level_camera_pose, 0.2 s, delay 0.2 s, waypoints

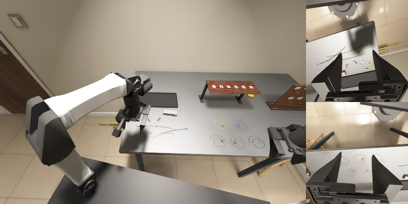R 493 510 153, -2 100 4, -98 -2 19, 75. L -92 508 284, 0 100 1, -98 -1 22, 75. Camera 704, 0 75 66, 100 0 0
R623627288498600504402498519075 L477627321500600501402499522075

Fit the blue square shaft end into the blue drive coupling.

R622628289498600504402498519049 L478627324500600501402499522052
